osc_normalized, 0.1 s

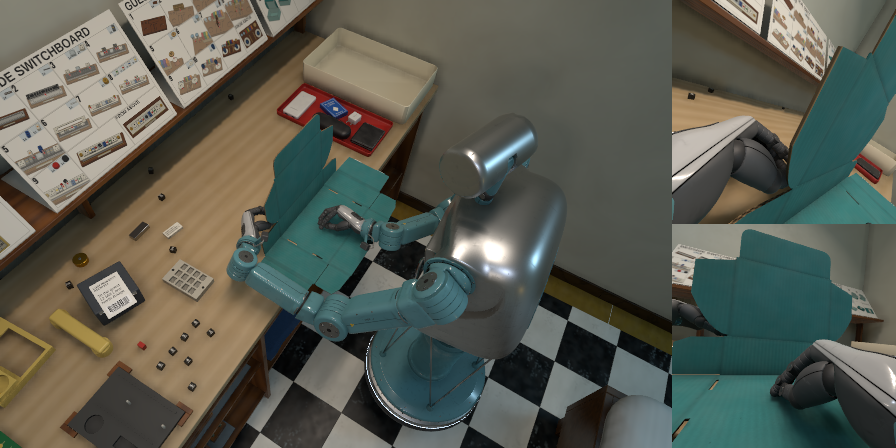R 498 30 813, 67 40 -63, 73 -49 47, 0, tips 12 53 120, 21 44 123, 10 59 127. L 622 122 885, -25 -90 -35, -96 28 -2, 5, tips 13 -36 124, 21 -57 125, 4 -57 126. Base. Camera 121 792 2017, 23 -53 -81, -86 -50 8

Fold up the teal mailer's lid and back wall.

[0.000, 0.000, 0.000, 0.000, 0.000, 0.000, 1.00, 0.000, 0.000, 0.000, 0.000, 0.000, 0.000, 0.000, 0.000, 0.000, 0.032, 0.092, -0.078, 0.120, -0.033, -0.040, 0.90, 0.000, 0.000, 0.000, 0.000, 0.000, 0.000, 0.000, 0.000, 0.000, 0.000, 0.000, 0.000]
